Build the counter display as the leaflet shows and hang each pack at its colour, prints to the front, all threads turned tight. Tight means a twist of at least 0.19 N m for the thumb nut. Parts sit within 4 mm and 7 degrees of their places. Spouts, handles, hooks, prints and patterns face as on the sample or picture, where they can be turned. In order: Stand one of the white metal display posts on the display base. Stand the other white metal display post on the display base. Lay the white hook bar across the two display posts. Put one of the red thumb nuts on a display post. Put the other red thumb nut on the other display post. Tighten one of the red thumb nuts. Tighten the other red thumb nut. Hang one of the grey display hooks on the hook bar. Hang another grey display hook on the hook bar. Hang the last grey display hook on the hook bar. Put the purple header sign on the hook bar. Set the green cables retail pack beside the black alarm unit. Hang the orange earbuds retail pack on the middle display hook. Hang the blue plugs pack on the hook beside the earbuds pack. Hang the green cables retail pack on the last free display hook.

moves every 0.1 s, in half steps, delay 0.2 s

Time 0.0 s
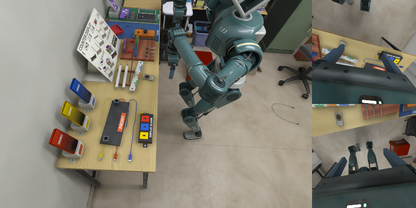C558 R539661486500600501499499600110e551615559 L530676417500600501501501400110e561629348

hold
L500498500
R500502500e498496501 L500492500e500492500
Re497490502 L500484500e500482500
Re497486502 L500476500e500474500
R500502500e495484504 L500470500e500470500
Re494480502 L500466500e500466500
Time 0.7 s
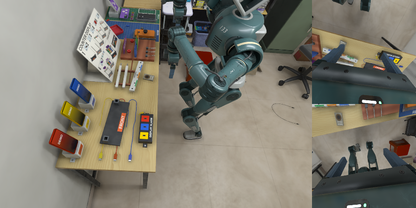C558 R539661486500600501499499600110e550614560 L530674417500600501501501400110e561627348

Re494478502 L500464500e500462500
Re494478502 L500462500e500460500
Re494478502 L500460500e500462500
Re496480501 L500464500e500464500
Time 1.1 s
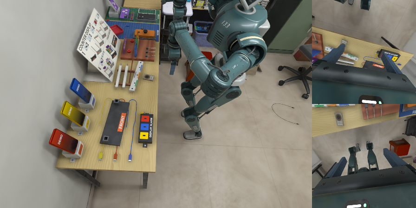C558 R539661486500600501499499600110e549610560 L530667417500600501501501400110e561620348

R498500501e496482501 L500470500e500468500
Re496486501 L500474500e500474500
R500498500 L500482500e500482500
L500492500
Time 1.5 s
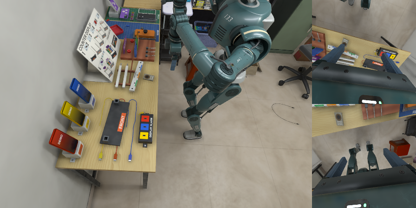C558 R539661486500600501499499600110e548606561 L530659417500600501501501400110e561612348

L500496500
hold
hold
hold
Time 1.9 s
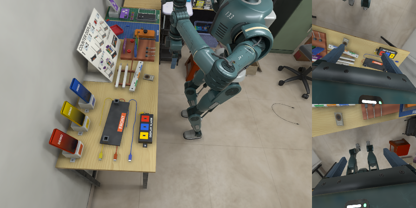C558 R539661486500600501499499600110e548605561 L530657417500600501501501400110e561610348

B501501500
B503504502
B507508504
B511513506
B514517507
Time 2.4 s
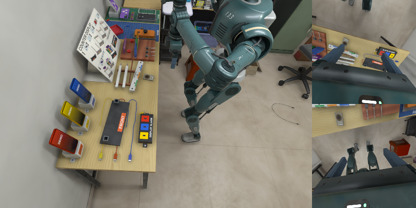C558 R538661486500600500498500600110e547605560 L529656417500600501501501400110e560610348

B517521509
R499500498 B520524511
B523528512
B525531514
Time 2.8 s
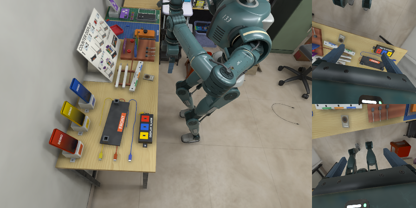C558 R531661475500600500496500600110e537605548 L524656406499600501504501400110e556610336

B527534515
B529536516
B530537516
B531538517
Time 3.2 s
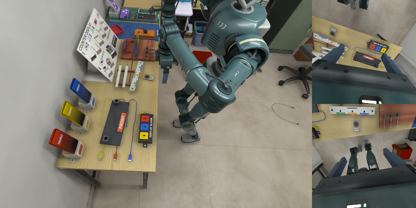C558 R521661460500600500492500600110e526605534 L517657391499600501508501400110e552610324

B531538517
B532539517
B532539517
B531537517
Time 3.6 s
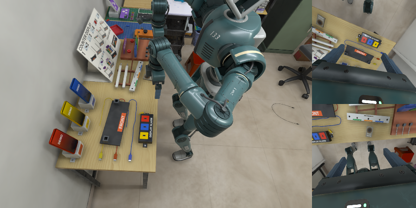C558 R507661435500600500487500599110e505605507 L506657366499600501513501401110e545610298

B530536516
B528534515
B526533514
B523529513
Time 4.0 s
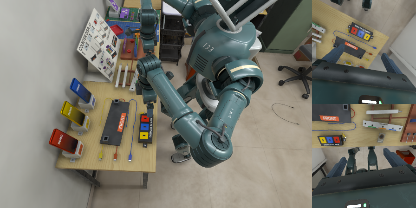C558 R495661413500600501482499598110e491605485 L498657344499600501518501402110e540610279

B521526512
B518522510
B515519508
B512515506
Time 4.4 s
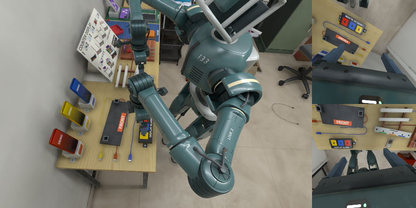C558 R488661396500600501478499598110e481605469 L493657327499600501522501402110e538610264

B509510505
B505506503
hold
hold
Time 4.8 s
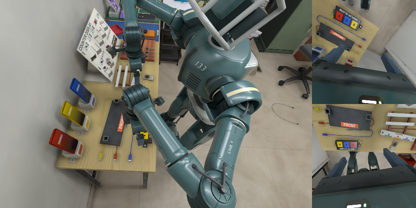C558 R484661387500600501476499597110e477605462 L491657318499600501524501403110e537610258

hold
hold
hold
hold
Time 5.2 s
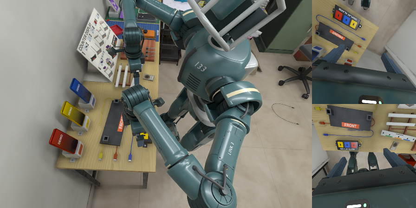C558 R484661387500600500476499597110e477605462 L491657318499600501524501403110e537610258

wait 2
L501500502502500499500
L505502509506498498500
L506504518510498497500
L510504525515496493500
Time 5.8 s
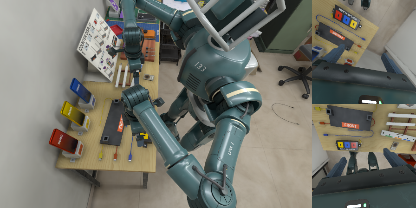C558 R484661387500600500476499597110e477605462 L491657319500600502524502403110e537610258

L513502533521496491500
L516500541527494489500e505506496
L520498548530490487500e505508496
L521494557535488483500e504514495
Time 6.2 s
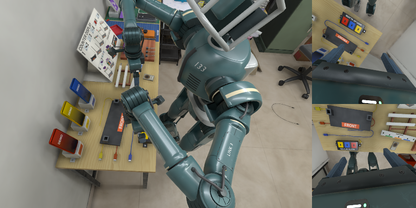C558 R484661387500600500476499597110e477605462 L494657325505599515527513405110e537612257

L522486561539486482500e505514496
L522476567544484478500e506514495
L520468568547480476500e508518494
L514456570549476472500e507524492
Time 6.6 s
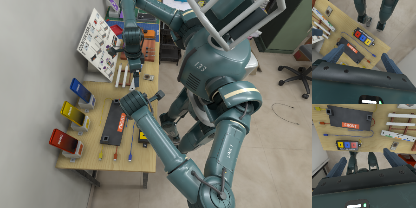C558 R484661387500600500476500597110e477605462 L498656335513592537537531412110e538614257

L509446567552472469500e508524494
L500436561556470464500e513526490
L489424554558466460500e511522494
L476416544557462456500e512524493
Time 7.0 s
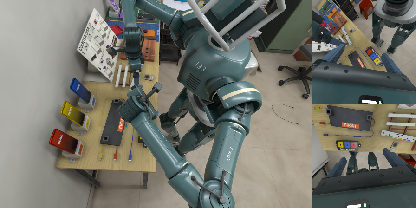C558 R484661387500600500476499597110e477605462 L501647350520569570558549435110e539618255

L461412531558458450500e515524493
L445412515557456446500e515526491
L429418497557454440500e515530493
L416428477556452436500e516528495
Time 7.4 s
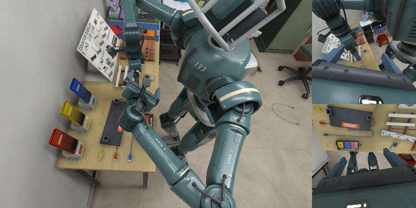C558 R484661387500600500476500597110e477605462 L495627360510521597590540482110e543625253

L404446458556452431500e519524492
L399466445553452428500e521526494
L393490431551452422500e521526494
L395516417550454418500e525524493
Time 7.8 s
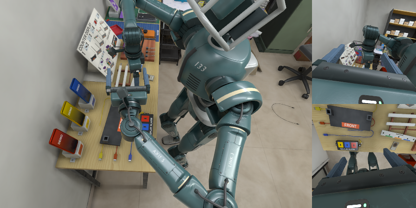C558 R484661387500600500476499597110e477605462 L476613353477484596597491522110e547630252

L403546411548456415500e525526493
L413568408545458412500e524520494
L422576413547460405500
L430572417551458402500
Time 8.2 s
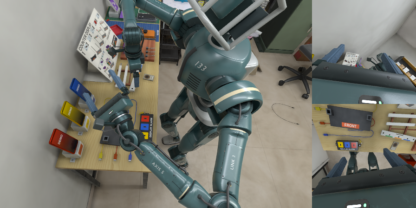C558 R484661387500600501476499597110e477605462 L454618336435481574561428535110e551634251

L444574422554456400500
L462580425556454403500
L486580430553452408500e491484502
L505582435552450411500e493478501
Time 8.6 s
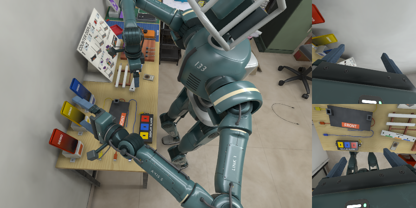C558 R484661387500600500476499597110e477605462 L441634318414514549487401507110e551633251

L521572443549446416500e493480501
L532560447544444423500e496484501
L538540451536444432500e491478502
L543532451530440438500e493476501
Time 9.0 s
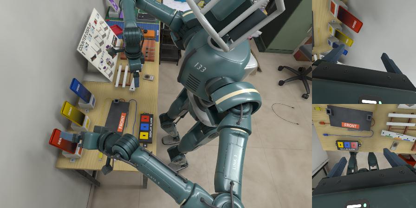C558 R484661387500600500476500597110e477605462 L442651306422554530438434458110e550629251

L548526455527440444500e493482501
L553516461522442447500e495482504
L559512465519442450500e492482503
L558506467514444453500e498478501
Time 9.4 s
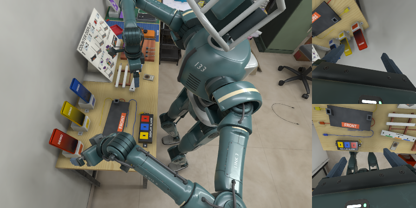C558 R484661387500600500476499597110e477605462 L450656297439577518441472424110e549625251

L556498471511448459500e498480501
L554494475507452464500
L554492478504456466500
L551490481504460469500
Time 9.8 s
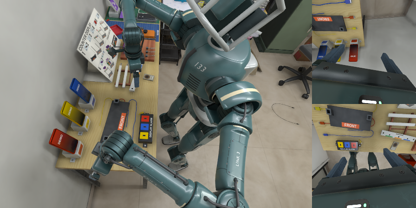C558 R484661387500600500476499597110e477605462 L463658290464593509472498404110e549621251

L545488483502464473500
L540488486499470476500
L535488490497474480500
L530488489498478484500
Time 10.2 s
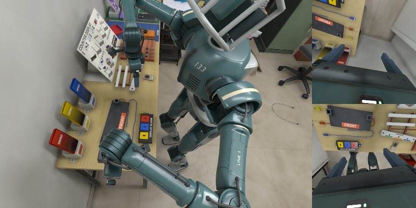C558 R484661387500600500476499597110e477605462 L475656285486599503505504400110e548618251

L524490492497482487500
L518492494499486488500
L510494497499492493500
L506498498
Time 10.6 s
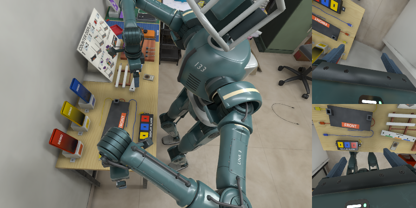C558 R484661387500600501476499597110e477605462 L481653283498600500521501402110e548617252

hold
L500500500
hold
hold
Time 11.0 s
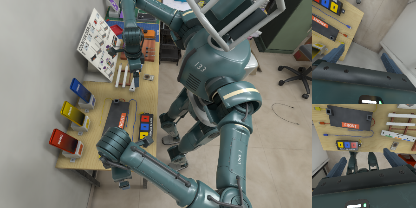C558 R484661387500600500476499597110e477605462 L482653283500600500523500403110e548617252

R498506507499506498460
R495514514496512495460
R492528529493524491460
R486542544490534487460
R479556557486548483460
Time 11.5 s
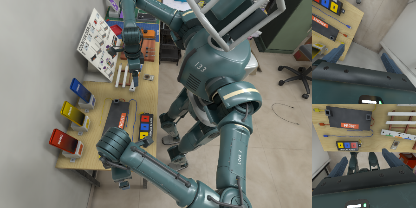C558 R484662389501600499480501598098e477606464 L482653283500600500523500403110e548617252

R476568570484558479460
R472576578480566478460
R470576579479568476468
R468578583480570475500e589540585
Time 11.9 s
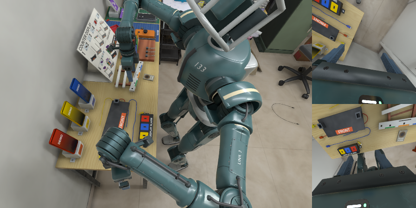C558 R480674400511599487515511598062e485617482 L482653283500600500523500403110e548617252

R467578581480570475500e586526568
R465580583480572475500
R464578581479570476500
R463578582479570476500
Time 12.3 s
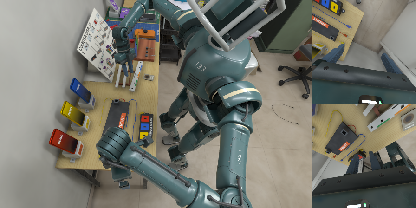C558 R473692420517591462569517570030e507627502 L482653283500600500523500403110e548617252

R463574579482566476500
R467568574484560479500
R470558562486552483500
R478544547490538487500
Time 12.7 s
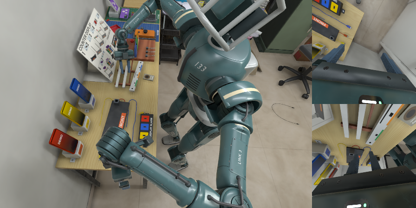C558 R467707435510582444595510531030e515629506 L482653283500600500523500403110e548617252

R485536532494526492500
R492530516495514496500
R496528505499506498500
R498518501500502500500
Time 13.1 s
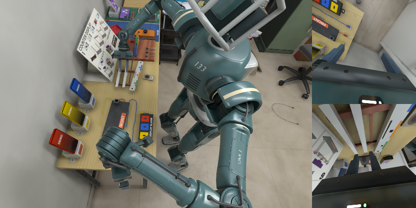C558 R462718446499577437600501500030e517631507 L482653283500600500523500403110e548617252

hold
hold
hold
hold
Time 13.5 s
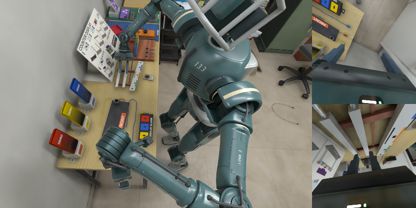C558 R462721447498576436600500497030e516632506 L482653283500600500523500403110e548617252

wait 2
R506510498
R512520499
R510528500
R506532501
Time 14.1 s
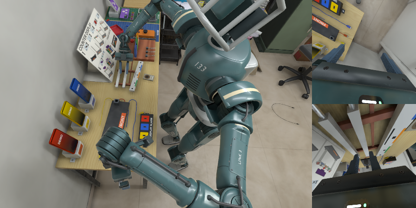C558 R463723446498577436600500498030e515633506 L482653283500600500523500403110e548617252

R503538500
R500536500
R500526500
R500514500
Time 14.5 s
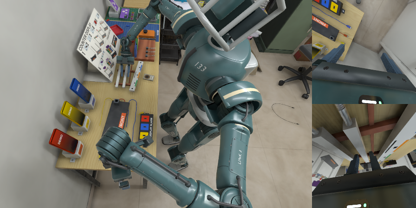C558 R464731447498576436600500498030e513636504 L482653283500600500523500403110e548617252

R500506500
hold
hold
R500500500502500499470
hold
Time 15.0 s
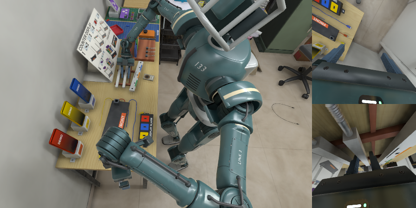C558 R464733447498576436600500498030e512637504 L482653283500600500523500403110e548617252

hold
hold
hold
hold
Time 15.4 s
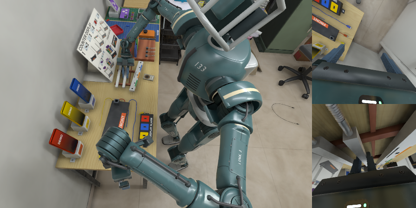C558 R464733447499577436600500498015e512637504 L482653283500600500523500403110e548617252

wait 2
R500478500
R500454500
R499440493502498503500
R500438480505494506500
